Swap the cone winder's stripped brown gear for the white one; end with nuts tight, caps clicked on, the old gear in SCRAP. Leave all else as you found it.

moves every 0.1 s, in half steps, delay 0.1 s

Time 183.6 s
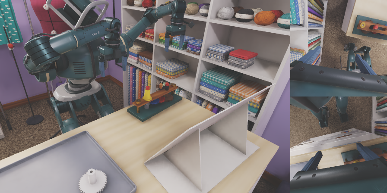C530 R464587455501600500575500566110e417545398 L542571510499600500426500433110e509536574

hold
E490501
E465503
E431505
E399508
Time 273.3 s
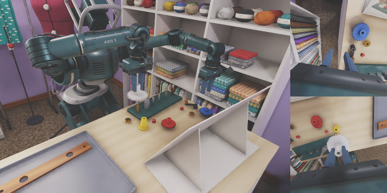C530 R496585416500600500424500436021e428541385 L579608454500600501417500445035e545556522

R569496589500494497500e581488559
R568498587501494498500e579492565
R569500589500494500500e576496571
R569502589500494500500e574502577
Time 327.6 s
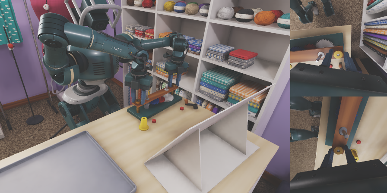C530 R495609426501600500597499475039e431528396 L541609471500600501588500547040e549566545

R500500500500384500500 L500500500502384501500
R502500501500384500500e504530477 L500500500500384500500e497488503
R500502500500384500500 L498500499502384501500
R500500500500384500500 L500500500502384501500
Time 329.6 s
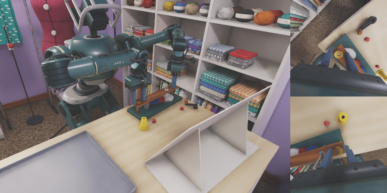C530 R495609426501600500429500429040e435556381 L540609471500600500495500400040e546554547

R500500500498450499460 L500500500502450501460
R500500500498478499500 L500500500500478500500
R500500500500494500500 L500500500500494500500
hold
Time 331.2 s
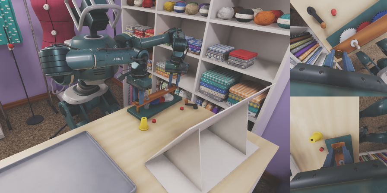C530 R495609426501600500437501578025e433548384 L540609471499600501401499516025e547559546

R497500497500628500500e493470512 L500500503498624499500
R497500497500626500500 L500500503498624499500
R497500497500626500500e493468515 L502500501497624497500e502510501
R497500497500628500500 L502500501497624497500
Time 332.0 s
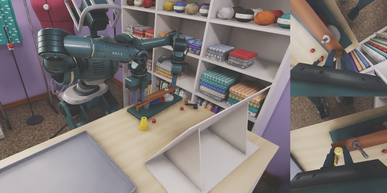C530 R495609426501600500576499565025e432537389 L540609471499600500514500599025e548564546

hold
hold
R498500499500506500517 L500500503500502500517
hold
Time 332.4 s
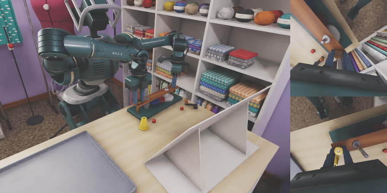C530 R495609426501600500577499564025e432537390 L540609471499600500515500599026e548564546

R498500499
hold
R500498500 L501498498
R500484500 L501486498
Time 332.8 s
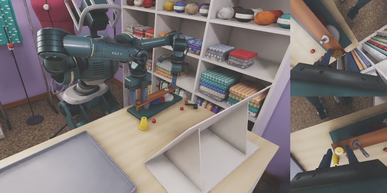C530 R495609426501600500578499562042e431537389 L540609471499600500515500599042e548564546

R501470498500496500503 L501472498501502498500
R502464491500476500500 L508470491499506494500
R507470479500450500500 L521476478498514490497e497480482
R512488463499420502500e496522483 L544494459496524486500
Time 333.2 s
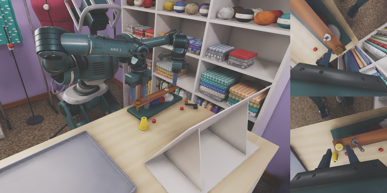C530 R495603425501600500570499571045e430536389 L542604470501600500518500598042e548562545

R515504450499398502500e499534479 L563512440494534479500
R516516446500388500500e500542474 L573528428491540477500
R516520446500384500500e500544474 L575536425488542474500
R517522449500384500500e502542478 L571540427486542476500
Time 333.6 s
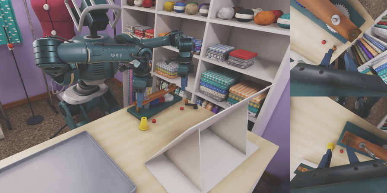C530 R498604415501600500506500600045e430543385 L554607457514599493542500591039e548562538

R515524450499386502500e504538483 L565542434485540477500
R513524459498402499500e501532486 L548536451488530483500
R510522469498422499500e500526490 L527528470492520488500
R506514484498454499500 L511514486
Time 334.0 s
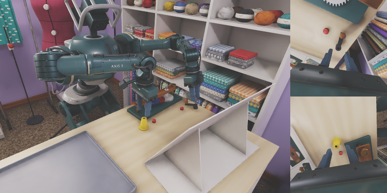C530 R501609405501600500436500577045e430551381 L566615445524595481563500577039e549566532

R502506494500482500500
hold
hold
R499512502 L500512500498500499500
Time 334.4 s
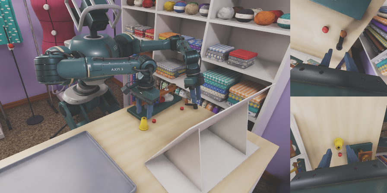C530 R502610404501600500426500567045e430553380 L567616444525595479565500576039e549568532

R500526503497500500500 L500524500
R502542501 L500538500
R502546501 L500542500
R500536500 L500532500
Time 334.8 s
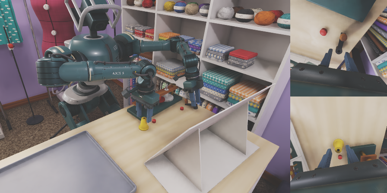C530 R502616404501600499426501567045e431555380 L567622444525594478565500576039e550570532

R500518500501500498460 L500516500500498500461
R500508500501500498460 L500506500
R500502500500500500460
R500500500500500500467
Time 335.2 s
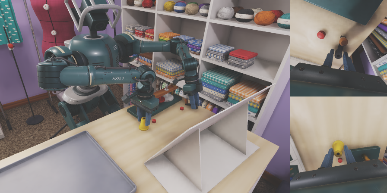C530 R502620404501600500426501567029e431557379 L567625444525594478565500576025e550572532

hold
hold
R500496500 L500496500
R500482500 L499484502500498500500
R500464503e499478507 L495468503500488503500
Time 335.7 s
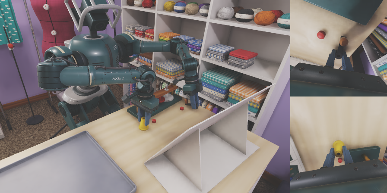C530 R502620404501600500426501567026e431557379 L567625444525594478565500576021e550572532

R502436520e504464514 L479448513505460509500
R504416539e511456522 L457434524509432518500
R506406559 L436430533509414520500
R506410568 L422438541508408522500e490458487
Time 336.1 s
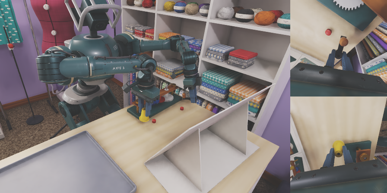C530 R502608408501600500426501567026e432551382 L562615447524596487542501591021e549566530

R508414574 L412444544504404524500e491462498
R509422580 L407450543500404526500e494470511
R509434583499500502500 L409454541497406526500
R509448577 L414460538495414522500
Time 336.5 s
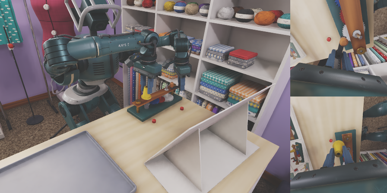C530 R504590424501600500426501567026e437541389 L545603455512599501476501597021e547559529

R505476556 L433472528494434516500
R503500534 L455482517497456510500
L478492508498478506500
R500504503
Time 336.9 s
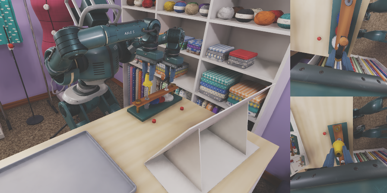C530 R505584436501600499426501567026e442537396 L531597461501600500434500575021e547556534

R500500500
hold
R500500500
R500508500501500498500 L500506497500496500500
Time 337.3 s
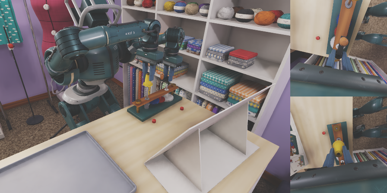C530 R505584436501600499426501567026e443537396 L530597461500600500431500573021e547556535

R500514500 L498514496502492501500
R500518497 L500518497
R500518500e498500499 L500518500
R500516500 L500516500
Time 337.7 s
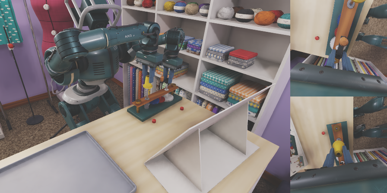C530 R505587436501600500426501567026e442539395 L530599461499600500429499570021e547557534

R499512502 L500512500
R500508500502500501500 L500508500
hold
hold
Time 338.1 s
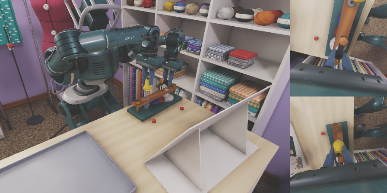C530 R505589436501600500426501567026e442539395 L530602461499600500429499570021e548559534

hold
R500516500 L500508500
R500536500 L500518500
R500556500 L500528500e502506501
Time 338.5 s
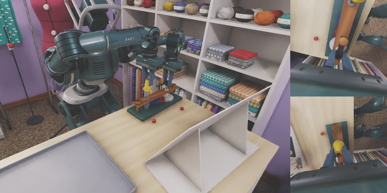C530 R505591436501600500426501567026e443539395 L530603461499600500429499570021e548559534

R500562500 L500530500e502506501
R500550500 L500524500
R500530500500500500519 L500518500500500500519
R500514500
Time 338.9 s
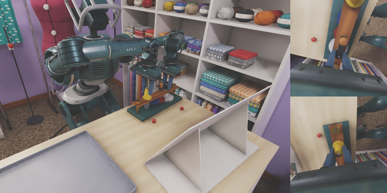C530 R505602436501600500426500567026e444544393 L530608461499600500429499570021e548561535

hold
hold
R500496500 L500496500
R500484500 L500484500
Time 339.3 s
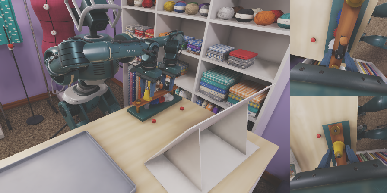C530 R505603436501600500426501567045e444545392 L530609461499600500429499570040e548561535

R500470500500500500491 L501468498500500500496
R500452500500492500500 L504454495
R503440497500484500500e492476509 L512452489500502500500
R507454482500470500500e493486505 L534468466498504499500
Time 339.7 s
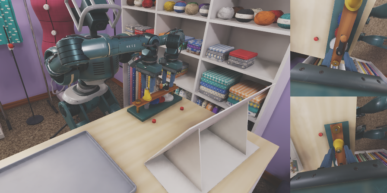C530 R505596436501600500423500564036e444543393 L531602460499600500429499570036e548559534

R512480466500458500500 L556494442500506500500
R519520448500440500500 L566528433500508500500e496514442
R525548438498422499500 L566552433500508500500e496522445
R525572438498412499500 L555574447500508497500e499532455
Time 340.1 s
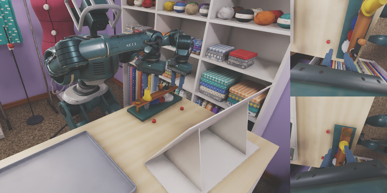C530 R508594428501600500406501533036e443544392 L542602449499600500432499574036e547559525

R523580441500408500500 L539584459500506497500e500538466
R519586448500410500500 L523574478498506499500e503536481
R515582460498416499500 L510550490e504526493
R509564476498436499500 L503526500e503512500
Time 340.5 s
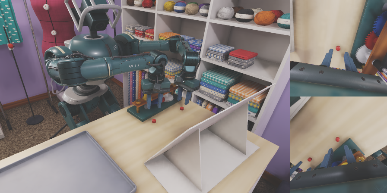C530 R513611416501600501405501470036e444556386 L549617442499600501436499577036e546566517

R505542488498458499500
R501520496498480499500
hold
R500500500500500500500
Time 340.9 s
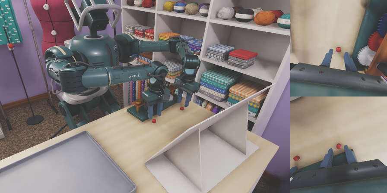C530 R514619414501600500416501446036e444562385 L549620442500600500436500577036e547567518

hold
R500502500 L500502500
R499510502 L500510500
R499518502 L498520499
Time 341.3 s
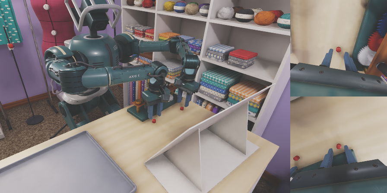C530 R514619414501600500416501446036e444563385 L549620442500600500436500577036e547567518

R499528502 L498530499
R499534502 L501532498
R499526502 L501524498
R500514500500500500464 L500514500500500500464
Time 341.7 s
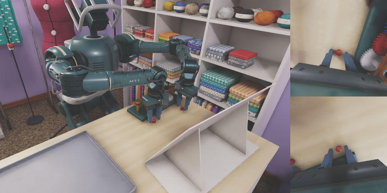C530 R513625414501600500416501446036e445565384 L549626441500600500436500577036e547570518

hold
hold
hold
hold
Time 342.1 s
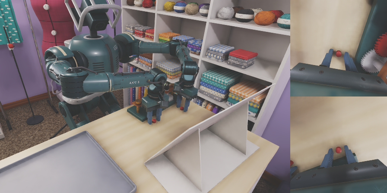C530 R513626414501600500416501446032e445566384 L549627442500600500436500577036e547571518

hold
hold
hold
R500498500 L500498500
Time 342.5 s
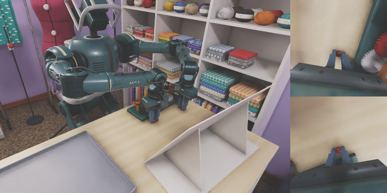C530 R514626414501600500416501446017e445566384 L549627442500600500436500577017e547571518

R500486500 L500488500
R499470502500508500500e497478503 L499474502
R496444507500534500500e495462506 L491450511
R493422518502562501500e497454510 L481432520
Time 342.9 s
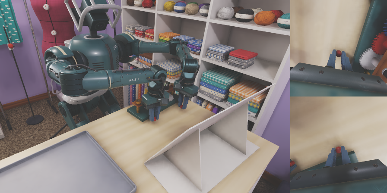C530 R513622414501600500413501450017e444564384 L549623442500600500436500577017e547570518

R489412532502578501500e500450516 L469424531
R486410543502586501500e497444519 L460426542
R481414552500586500500e496440523 L455428548
R478418557500586500500e497440526 L452432551
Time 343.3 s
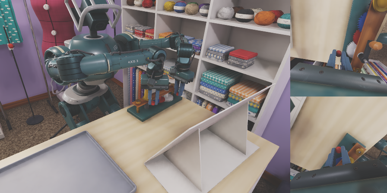C530 R511603422501600500400501505017e444554387 L542607449500600500436500577017e547563524

R477426559500584503500e497444529 L451440550
R478436555502576501500e496448530 L453450547502502501500
R483456543502558501500 L465466536
R489476529500536500500 L478482523502500501500
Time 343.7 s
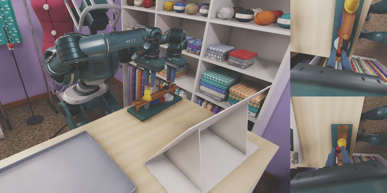C530 R506589433501600500418501558017e443542393 L532595459500600500437500577017e547557532

R496492515500518500500 L490494512
R499498504 L496500505
hold
hold
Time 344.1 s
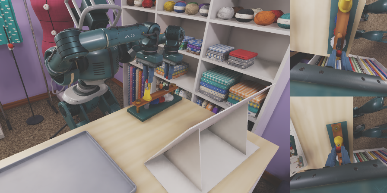C530 R505587436501600500426501567017e442539395 L530594461500600500436500577017e547556534

hold
R500512500 L500512497e500498500
R500524500 L498524496
R500532500 L500532497
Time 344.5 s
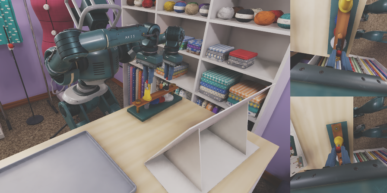C530 R505588436501600500426501567017e442539395 L530596461500600500436500577017e547556534

R500532500 L500532500
R500528500 L500528500
R500526500 L500524500
R500522500 L500524500
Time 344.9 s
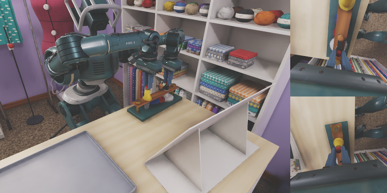C530 R505595436501600500426501567017e443542393 L530602461500600500436500577017e547558534

R500520500 L500520500
R500518500 L501518498
hold
hold
R500514500 L501514498
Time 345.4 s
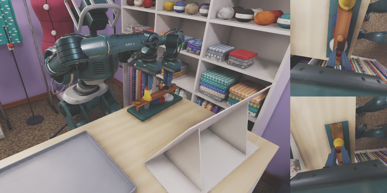C530 R505596436502600499426502567017e444542393 L530603461500600500436500577017e548559534

R500508500 L501508498
R500502500 L501502498
R500498500 L501498498
R500496500
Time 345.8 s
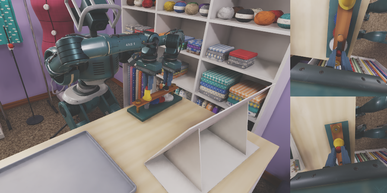C530 R505596436501600500426501567017e444543393 L530603461500600500436500577017e548559534

hold
hold
R500496500502500501519 L501498498500500500519
hold
L500498500
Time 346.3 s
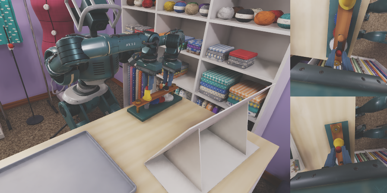C530 R505595436501600500426501567025e444543393 L530603461500600501436499577026e548559534

hold
hold
hold
R500494500 L500492500
R500482500e496486507 L500476500
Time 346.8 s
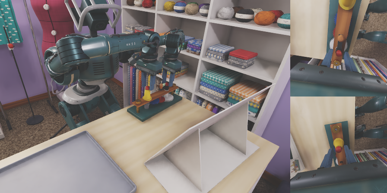C530 R505595436501600500426500567036e444542393 L530602461500600501436499577036e548559534

R494464498500500500540 L500458510500500500540
R482448493500500500540 L501440527500500500540e492472522
R460440485500500500540 L500432550500500500540e491470542
R437442476500500500540 L500432572500500500540e490474562
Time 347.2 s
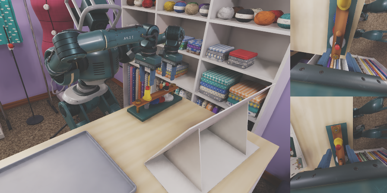C530 R503587435501600500426500567051e441539394 L531592464500600500436500577054e547556536

R422450469500500500540 L501438587500500500540e485472581
R416458467500500500540 L503444593500500500540e480476587
R413464467499500502537 L502450595500500500534e473480589
R416468467 L500456594e474492582
